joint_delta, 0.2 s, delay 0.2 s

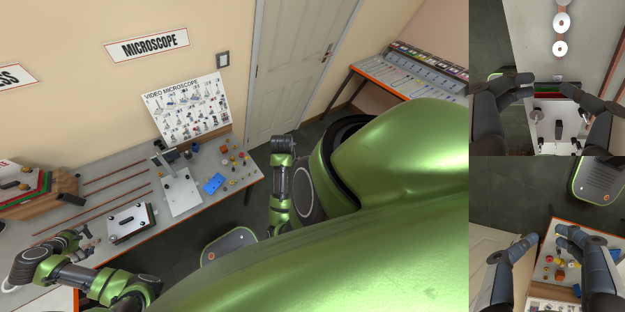R joints 30 -14 137 -23 -89 -149, 328 -414 187, 0 0 -100, -37 93 0, 26, tips 0 -22 145, 12 21 147, -12 21 146. L joints 47 4 101 32 -80 128, 429 505 84, 0 -1 -100, 99 -11 0, 34, tips 0 26 129, 12 -25 130, -12 -25 130. Torso joints 688. Base. Camera 92 -33 879, 46 -26 -85, -49 -87 0

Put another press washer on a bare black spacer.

R500499501500500500500t500500500i500501499m500500500 L557639243518600432501t500500500i500500500m500500500 B500500500
